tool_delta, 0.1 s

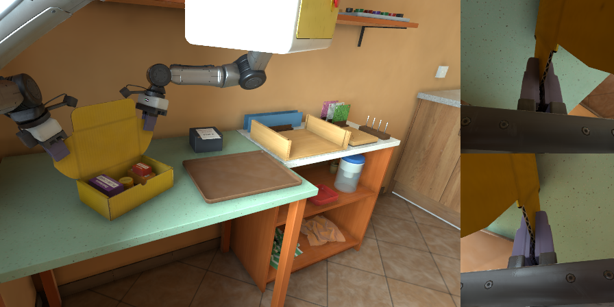R -258 322 872, -19 94 -28, -82 0 57, 2. L -419 322 639, 20 94 29, 82 0 -57, 2. Base. Camera 485, 3 42 91, 100 -6 0

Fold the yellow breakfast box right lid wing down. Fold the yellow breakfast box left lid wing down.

R500499500499500503498 L500501500501500497498
